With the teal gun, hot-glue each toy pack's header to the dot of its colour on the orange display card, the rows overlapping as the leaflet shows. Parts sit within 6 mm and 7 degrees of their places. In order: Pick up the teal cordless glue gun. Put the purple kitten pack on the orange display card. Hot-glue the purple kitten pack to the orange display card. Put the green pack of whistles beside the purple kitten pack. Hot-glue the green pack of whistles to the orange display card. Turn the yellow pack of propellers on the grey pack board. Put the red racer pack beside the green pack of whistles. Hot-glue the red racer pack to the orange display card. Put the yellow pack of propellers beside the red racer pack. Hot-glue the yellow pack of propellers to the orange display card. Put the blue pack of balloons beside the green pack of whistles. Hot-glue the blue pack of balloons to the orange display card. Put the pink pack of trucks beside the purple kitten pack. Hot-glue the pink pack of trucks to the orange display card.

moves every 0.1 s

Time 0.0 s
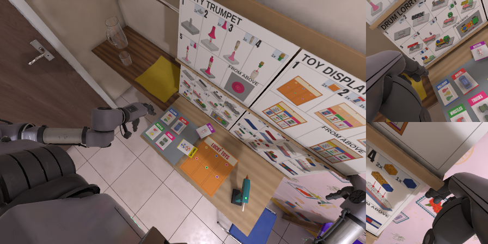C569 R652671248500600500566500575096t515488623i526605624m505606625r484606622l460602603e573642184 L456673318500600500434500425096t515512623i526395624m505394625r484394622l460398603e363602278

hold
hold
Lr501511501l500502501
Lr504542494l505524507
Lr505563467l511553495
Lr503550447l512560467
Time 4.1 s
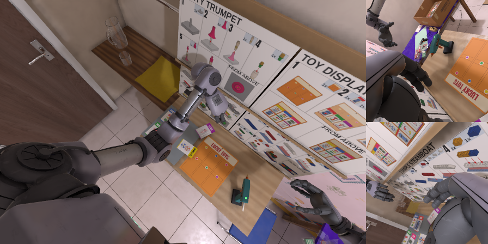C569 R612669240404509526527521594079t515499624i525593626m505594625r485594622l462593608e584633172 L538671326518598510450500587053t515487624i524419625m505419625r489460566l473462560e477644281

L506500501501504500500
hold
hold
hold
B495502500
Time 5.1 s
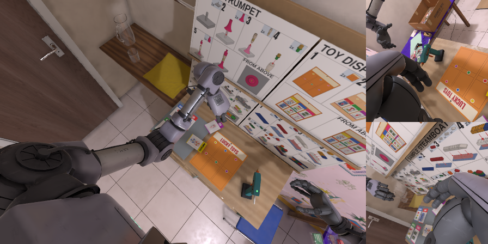C569 R612670239404508526527521594079t515499624i525593626m505594625r485594622l462593608e585633173 L539671326518598510453500588053t515487624i524419625m505419625r489460566l473462560e480642282

hold
hold
hold
hold
hold
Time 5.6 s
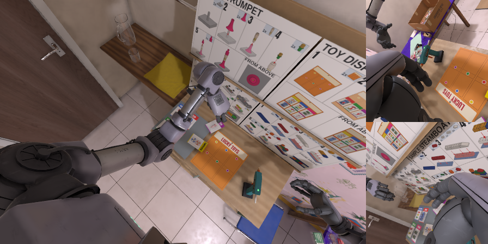C569 R612669240404509526527521594079t515499624i525593626m505594625r485594622l462593608e584633172 L539671326518598510453500588053t515487624i524419625m505419625r489460566l473462560e479642281

hold
hold
R500502500 L500502500
R500505500e500505500 L500505500e500505500
R500510500e500511499 L500511500e500511500
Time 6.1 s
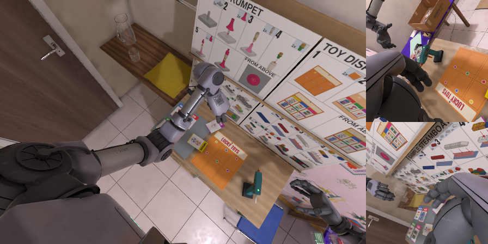C569 R612669240404509526527521594079t515499624i525593626m505594625r485594622l462593608e584632173 L539671326518598510453500588053t515487624i524419625m505419625r489460566l473462560e479642281

R500516500e500518499 L500516500e500517500
R500520500e500520500 L500520500e500520500
R500524500e500521502 L500524500e499522500
R500527500e501522504 L500527500e499523499
R500526500e501522504 L499526500e499523499
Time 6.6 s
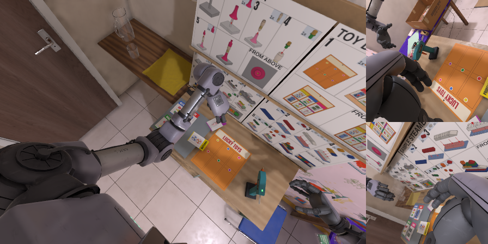C569 R612671240404509526527521594079t515499624i525593626m505594625r485594622l462593608e584632173 L539672326518598510453500588053t515487624i524419625m505419625r489460566l473462560e478641281

R500523500e500522501 L500523500e500522500
R500522500e500522500 L500522500e500522500
R500522500e500521500 L500521500e500521500
R500520500e500521499 L500520500e500521500
R500522500e500522500 L500522500e500522500
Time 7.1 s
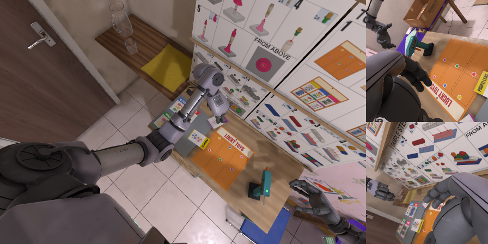C569 R612671240404509526527521594079t515499624i525593626m505594625r485594622l462593608e584632174 L539672326518598510453500588053t515487624i524419625m505419625r489460566l473462560e478642281

R500521500e500522499 L500521500e500522500
R500521500e500522500 L500521500e500522500
R500522500e500522500 L500522500e500522500
R500523500e500522500 L500522500e500522500
R500522500e500522500 L500522500e500522500
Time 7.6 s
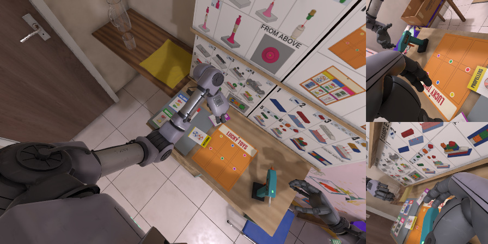C569 R612671240404509526527521594079t515499624i525593626m505594625r485594622l462593608e584632174 L539672326518598510453500588053t515487624i524419625m505419625r489460566l473462560e478642281

R500521500e500522500 L501521500e500521500
R500522500e500522500 L500522500e500521500
R500522500e500522500 L500522500e500522500
R500520500e500522499 L500520500e500521500
R500521500e500522499 L500521500e500522500
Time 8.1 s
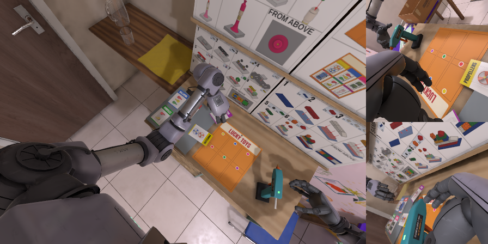C569 R612671240404509526527521594079t515499624i525593626m505594625r485594622l462593608e584631174 L540672326518598510453500588053t515487624i524419625m505419625r489460566l473462560e478641281

R500522500e500522500 L500522500e500522500
R500521500e500522499 L500521500e500521500
R500521500e500523499 L500521500e500522500
R500519500e499523497 L500519500e501522500
R500514500e499521495 L500515500e501520501
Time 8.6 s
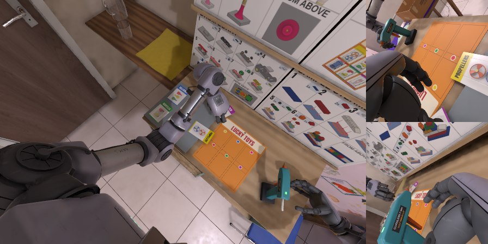C569 R612670240404509526527521594079t515499624i525593626m505594625r485594622l462593608e584632173 L539672326518598510453500588053t515487624i524419625m505419625r489460566l473462560e478641281

R500510500e499514496 L500509500e501513501
L500504500
hold
hold
hold
hold
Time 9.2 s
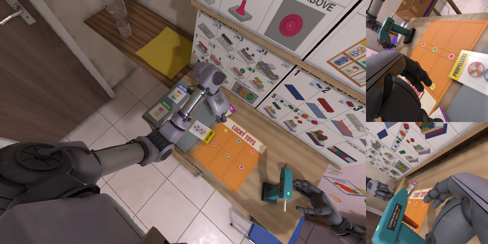C569 R612669240404509526527521594079t515499624i525593626m505594625r485594622l462593608e584633172 L539671326518598510453500588053t515487624i524419625m505419625r489460566l473462560e479642282

R492501502
R484502505
R478504506
R476503506
R479502506
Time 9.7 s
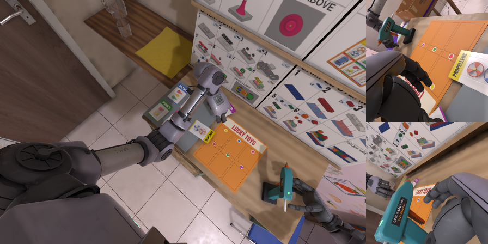C569 R606670242404509525527521594079t515499624i525593626m505594625r485594622l462593608e578637167 L539671326518598510453500588053t515487624i524419625m505419625r489460566l473462560e479642282

R482502505
R486501504
R488501503
hold
hold
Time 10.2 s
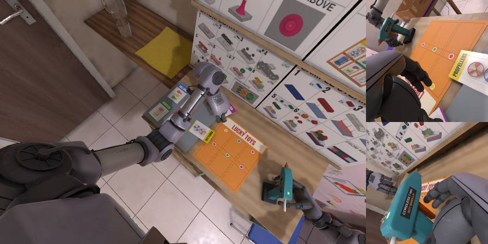C569 R597671244404509526527521594079t515499624i525593626m505594625r485594622l462593608e574640163 L539671326518598510453500588053t515487624i524419625m505419625r489460566l473462560e479642282

R500500500
hold
hold
Rt500501500m500498500r500498500l500499500
Rt500504500i500497500m500495500r500495500l501497501
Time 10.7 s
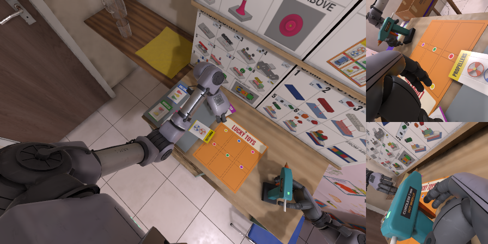C569 R597671244404509526527521594078t515500624i525593626m505593625r485593622l462592608e574640163 L539671326518598510453500588053t515487624i524419625m505419625r489460566l473462560e479642281

Rm500495500
Rt500504500i500497500m500495500r500495500l501496501
Rt500504500i500497500m500495500r500495500l501493501
Rt500504500i500497500m500495500r500495500l502493501
Rt500504500i500497500m500495500r500495500l501494500
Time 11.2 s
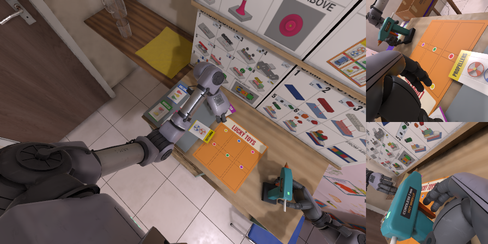C569 R597671244404509526527521594065t515506624i524588626m505585625r486585622l464583609e574640163 L539671326518598510453500588053t515487624i524419625m505419625r489460566l473462560e479642281

Rt500504500i500496500m500495500r500495500l501495500
Rt500504500m500495500r500495500l501496500
Rt500504500i500496500m500495500r500495500l501495500
Rt500504500i500496500m500495500r500495500l501495500
Rt500504500i500496500m500495500r500495500l501495500
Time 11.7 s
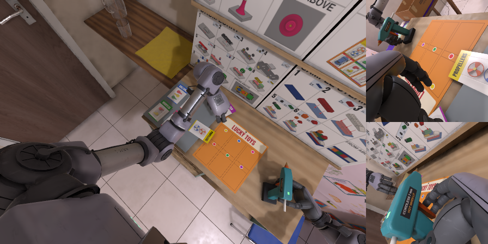C569 R597671244404509526527521594053t515512624i524582626m505578625r487577622l466575609e574640163 L539671326518598510453500588053t515487624i524419625m505419625r489460566l473462560e479642281

Rt500504500i500496500m500499500r500495500l501495500
Rt500504500i500495500m500501500r500495500l501495500
Rt500505500i500495500r500495500l501495500
Rt500499500i500495500r500495500l501495500
Rt500501500i500499500m500499500r500498500l500498500
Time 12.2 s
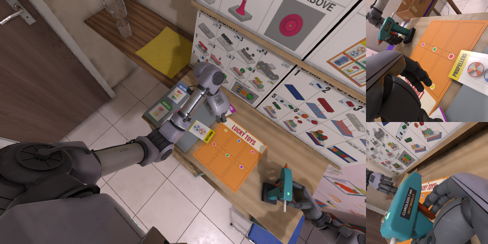C569 R597671244404509526527521594048t515514625i523577626m505578626r487569622l468568609e574640163 L539671326518598510453500588053t515487624i524419625m505419625r489460566l473462560e479642281

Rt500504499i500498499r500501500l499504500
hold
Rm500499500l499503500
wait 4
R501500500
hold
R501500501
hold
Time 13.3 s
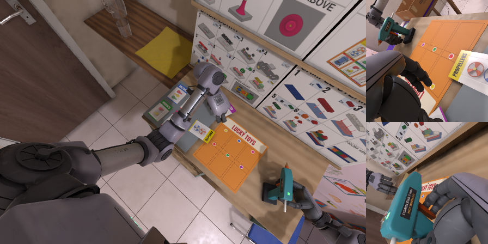C569 R597671244404509526527521594047t515515624i523577625m505577626r487571622l467572609e574640163 L539671326518598510453500588053t515487624i524419625m505419625r489460566l473462560e479642281

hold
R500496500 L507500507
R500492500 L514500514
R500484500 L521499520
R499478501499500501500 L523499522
